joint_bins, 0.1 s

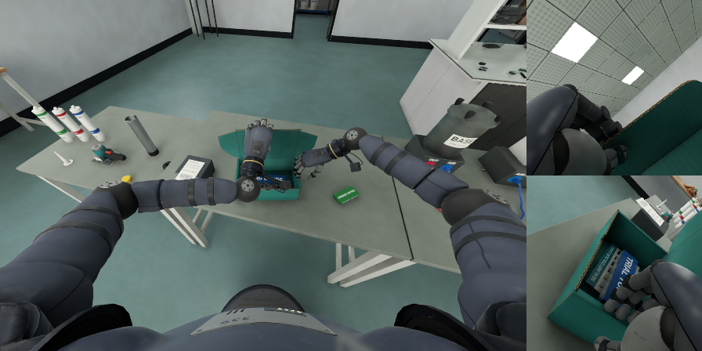R joints 59 43 -69 76 111 -65 -72, 552 -163 98, 1 15 -99, -1 99 15, 28, tips 15 25 124, 21 68 126, 4 68 125, -13 68 122, -28 70 109. L joints 60 25 -90 106 -50 -73 95, 603 -13 279, 93 -13 -33, -31 15 -94, 0, tips 16 -42 123, 22 -55 126, 4 -53 124, -13 -50 122, -28 -51 109. Torso joints 736. Base. Head 0 52. Camera 123 0 642, 62 0 -78, 0 -100 0

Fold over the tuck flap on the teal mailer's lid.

128 128 128 128 128 128 128 77 128 128 128 128 128 128 128 128 128 128 128 128 128 128 128 124 126 123 116 106 125 142 1 128 128 128 128 128 128 128 128 128 128 128 128 128 128 128 129 128 128 128 128 128
